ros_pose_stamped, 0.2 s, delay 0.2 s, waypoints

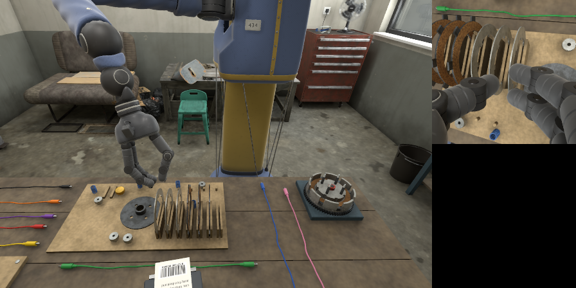R 784 -359 160, 35 32 -88, 17 -95 -28, 9, tips 0 -17 176, 15 15 178, -15 15 178. Base. Camera 1228 -191 579, -82 -1 -57, -2 100 1
pose: {position: {x: 0.7835, y: -0.3593, z: 0.1599}, orientation: {x: -0.967, y: -0.055, z: -0.192, w: 0.156}}
gripper: {position: 0.0088}
thumb: {thumb_x: 0.0000, thumb_y: -0.0166, thumb_z: 0.1762}
index: {index_x: 0.0152, index_y: 0.0147, index_z: 0.1781}
middle: {middle_x: -0.0152, middle_y: 0.0147, middle_z: 0.1782}
base: {forward: 0.0000, left: 0.0000, turn_left: 0.000}

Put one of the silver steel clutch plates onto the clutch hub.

pose: {position: {x: 0.7935, y: -0.3591, z: 0.1359}, orientation: {x: -0.968, y: -0.056, z: -0.190, w: 0.156}}
gripper: {position: 0.0074}
thumb: {thumb_x: 0.0000, thumb_y: -0.0167, thumb_z: 0.1761}
index: {index_x: 0.0152, index_y: 0.0148, index_z: 0.1780}
middle: {middle_x: -0.0152, middle_y: 0.0146, middle_z: 0.1782}
base: {forward: 0.0000, left: -0.0001, turn_left: -0.001}
